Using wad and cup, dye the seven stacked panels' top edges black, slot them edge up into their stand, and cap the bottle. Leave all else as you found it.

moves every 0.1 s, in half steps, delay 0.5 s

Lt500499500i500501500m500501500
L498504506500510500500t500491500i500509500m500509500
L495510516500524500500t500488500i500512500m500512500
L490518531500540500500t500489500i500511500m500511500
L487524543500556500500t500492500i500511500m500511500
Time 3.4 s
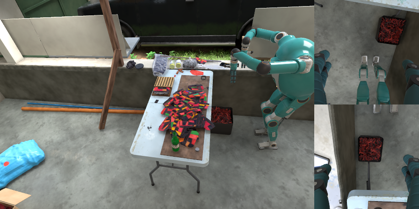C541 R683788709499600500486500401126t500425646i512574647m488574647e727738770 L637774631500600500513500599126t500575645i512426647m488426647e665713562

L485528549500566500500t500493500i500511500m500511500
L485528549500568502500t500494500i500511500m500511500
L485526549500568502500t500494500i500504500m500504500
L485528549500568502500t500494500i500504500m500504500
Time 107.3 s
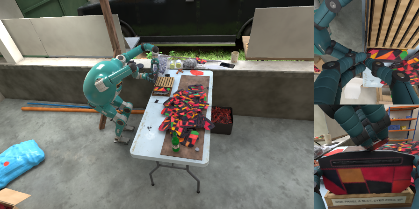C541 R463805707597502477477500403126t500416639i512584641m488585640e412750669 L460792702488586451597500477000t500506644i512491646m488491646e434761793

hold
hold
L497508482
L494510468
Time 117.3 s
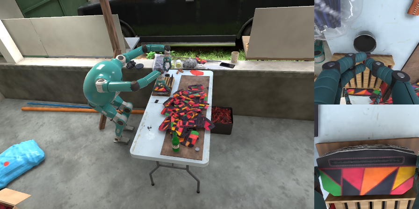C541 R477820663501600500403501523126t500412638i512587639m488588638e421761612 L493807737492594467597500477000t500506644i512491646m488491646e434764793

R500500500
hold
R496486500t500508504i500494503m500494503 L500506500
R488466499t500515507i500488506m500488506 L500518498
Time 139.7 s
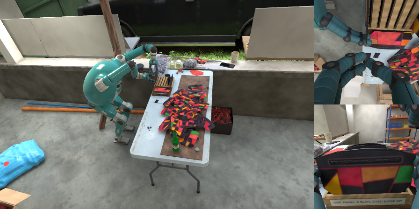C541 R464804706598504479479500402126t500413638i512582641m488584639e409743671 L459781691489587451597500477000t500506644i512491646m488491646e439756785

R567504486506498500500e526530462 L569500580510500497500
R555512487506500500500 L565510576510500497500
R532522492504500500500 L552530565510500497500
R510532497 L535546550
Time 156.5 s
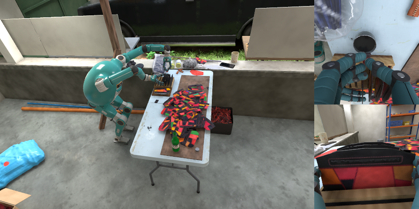C541 R486811701597505478478502403126t500413638i512582641m488584640e415754664 L493807737492594467597500477000t500506644i512491646m488491646e434764794

R500498500t500492493i500510494m500509494
R492488500t500494495i500508495m500507496
R484474501t500498499i500504498m500503499
R474458498506506504500m500499500
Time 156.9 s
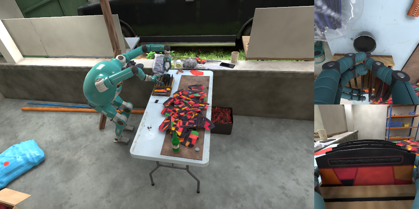C541 R486812701597505478478499403126t500411637i512585640m488587639e415755665 L493807737492594467597500477000t500506644i512491646m488491646e434764794

R467444488515514509500
R470434464531528520500
R475430443546542529500
R478436433552548533500
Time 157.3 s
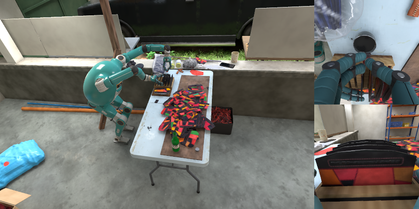C541 R484811702597505478478499402126t500404631i512593634m488595633e415752665 L493807737492594467597500477000t500506644i512491646m488491646e434764794

R484452431552550535500
R492474438554550537500
R499494448554550535500e510500435
R505510452554550535500
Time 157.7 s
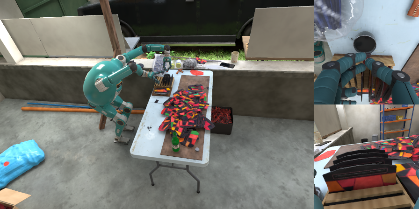C541 R478798696592520466463513408126t500405633i512593635m488592634e415740655 L493807738492594467597500477000t500506644i512491646m488491646e434764794

R507518453554548535500
R509526451554548535500
R511530449554548535500
R511534449554548535500
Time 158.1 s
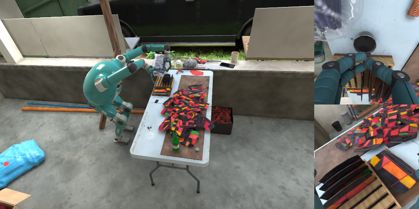C541 R474791682565559453428531438126t500405633i512593635m488592634e417736639 L493807737492594467597500477000t500506644i512491646m488491646e434764794

R511532451550546533500
R508526459542538528500
R506520472531526520500
R503510486517514509500
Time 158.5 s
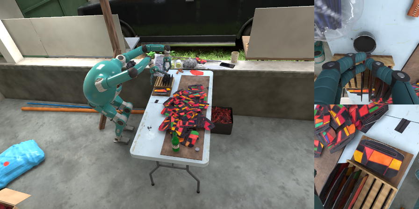C541 R474796672530589467405525483126t500405633i512593635m488592634e420743624 L493807737492594467597500477000t500506644i512491646m488491646e434764794

hold
hold
R500500500
R500504500
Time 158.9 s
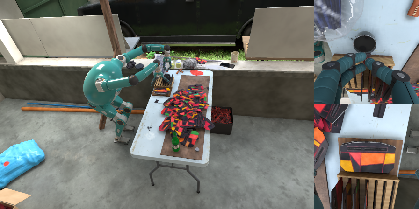C541 R475803662502600496402503519126t500405633i512593635m488592634e420752613 L493807737492594467597500477000t500506644i512491646m488491646e434764794

R500518502e502502502
R502534504500498500500e502510502
R502554506500496500500e504524502
R502570506500496498500
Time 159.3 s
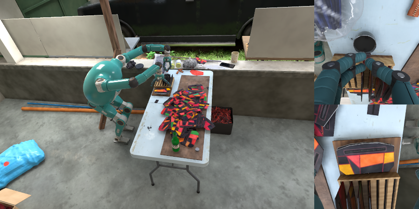C541 R476804661500600501403500523126t500405633i512593635m488592634e420753612 L493807738492594467597500477000t500506644i512491646m488491646e434764794

R502570504500496498500
R502556504
R502538502500498500500
R500520500
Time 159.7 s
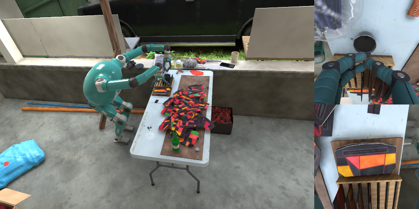C541 R476807662500600500403500522126t500405633i512593635m488592634e420754612 L493807737492594467597500477000t500506644i512491646m488491646e434764794

R500508500
hold
hold
Rt500506504i500497502m500496503
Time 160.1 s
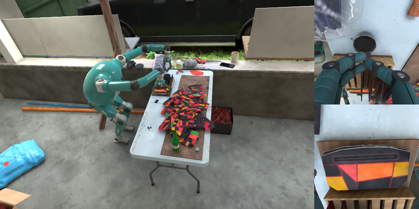C541 R476822663501600500402501520126t500405633i512593635m488592634e421761612 L493807737492594467597500477000t500506644i512491646m488491646e434764794

Rt500514510i500489508m500488509
hold
Rt500503502i500491505m500492505
Rt500500499i500500499m500499499
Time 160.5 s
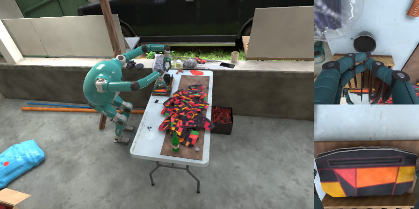C541 R477824663501600500402501519126t500405633i512593635m488592634e421763612 L493807737492594467597500477000t500506644i512491646m488491646e434764794

R500504500
Rt500502501
Ri500499500
hold
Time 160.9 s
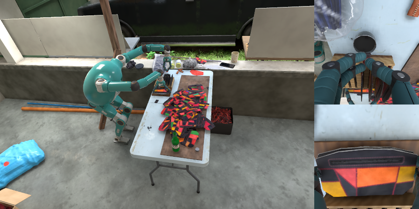C541 R477824663501600500402501519126t500413638i512587639m488588639e421763612 L493807737492594467597500477000t500506644i512491646m488491646e434764794

R500496500m500499501
R500490500
R500478500
R500468500
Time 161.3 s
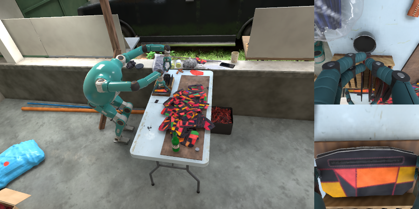C541 R477824663501600500402501519126t500411637i512587638m488588637e421763612 L493807737492594467597500477000t500506644i512491646m488491646e434764794

R500454500
R500450500e498466504
R500468500e500476506
hold
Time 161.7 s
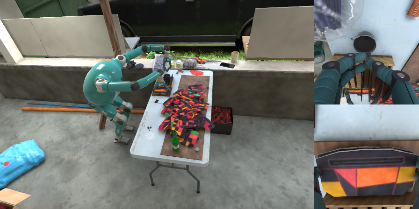C541 R477824663501600500402501519126t500412637i512586638m488588637e421762612 L493807737492594467597500477000t500506644i512491646m488491646e434764794

hold
hold
hold
R492476498t500503501i500498501m500496502 L500512498
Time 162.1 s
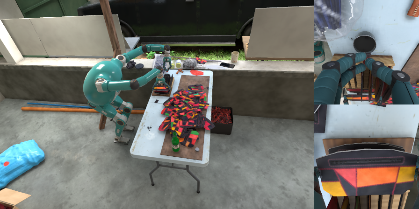C541 R477814663501600500402501519126t500412637i512586638m488588637e421756613 L493807737492594467597500477000t500506644i512491646m488491646e434764794

R484450499500502500500t500511505i500492504m500490505 L498524496
R476422499500504500500t500520509i500484508m500483508 L498538496
R468408506498502500500t500525510i500480508m500479509 L498546498
R469418520486492493500 L498542498
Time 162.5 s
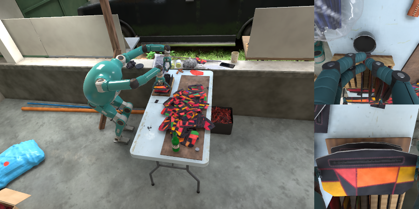C541 R477813663501600500402500519126t500412637i512586638m488588637e421757613 L493807737492594467597500477000t500506644i512491646m488491646e434764794

R474440538473480486500t500525509m500480508e493442543 L500536498
R481466549458466474500 L500528500
R485484553448456467500 L500518502
R487498559444452465500 L500510500
